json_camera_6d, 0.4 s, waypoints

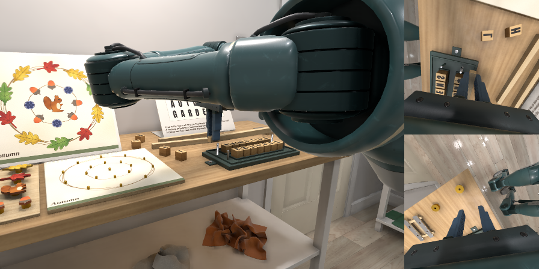R 378 -47 789, -1 97 26, 23 25 -94, 32. L 31 1 708, -1 97 25, -52 -22 82, 14. Base. Camera 234, 2 -97 -25
{"right": {"position": [0.378, -0.047, 0.789], "rotation": [0.973, -0.047, 0.226, 0.231, 0.252, -0.940], "gripper": 0.032}, "left": {"position": [0.031, 0.001, 0.708], "rotation": [-0.854, 0.120, -0.506, -0.520, -0.223, 0.825], "gripper": 0.014}, "base": [0.000, 0.000, 0.000]}

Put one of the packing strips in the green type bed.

{"right": {"position": [0.378, -0.047, 0.789], "rotation": [0.973, -0.049, 0.226, 0.231, 0.252, -0.940], "gripper": 0.032}, "left": {"position": [0.032, 0.006, 0.707], "rotation": [-0.854, 0.130, -0.505, -0.521, -0.208, 0.828], "gripper": 0.000}, "base": [0.000, 0.000, 0.000]}
